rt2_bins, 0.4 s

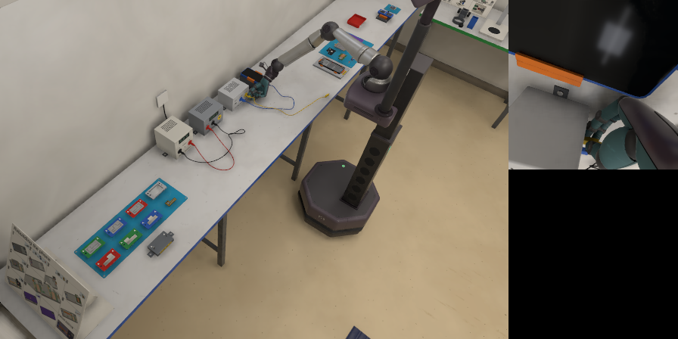R 663 242 49, 29 95 -6, -17 -1 -99, 1, tips 12 40 122, 23 54 125, 6 57 124, -11 43 56, -22 42 51. Base. Camera -261 1720 1612, 30 -53 -79, -82 -57 8

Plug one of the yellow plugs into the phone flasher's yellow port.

0 132 128 130 128 128 128 255 127 128 128 128 128 128 128 128 128 128 128 128 128 128 128 128 128 128
